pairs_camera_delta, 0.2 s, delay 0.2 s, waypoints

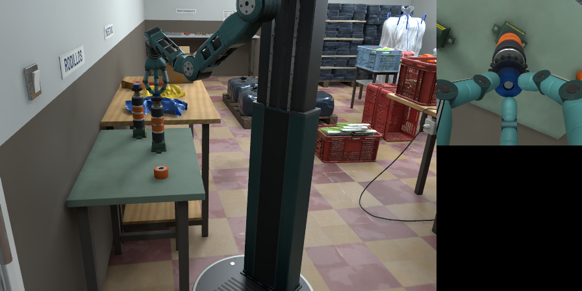R -273 -244 1615, -3 93 36, 13 36 -92, 24, tips 0 -21 153, 17 10 151, -18 10 152. Base. Camera 636, 2 -93 -36

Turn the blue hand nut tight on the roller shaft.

position x=-1 y=+4 z=+1 rotation rx=-1.5 ry=+49.3 rz=+18.7 grip=+1 thumb thumb_x=+0 thumb_y=+0 thumb_z=-1 index index_x=+1 index_y=+1 index_z=+1 middle middle_x=+0 middle_y=+0 middle_z=+0 | base forward=+0 left=+0 turn_left=+0.0
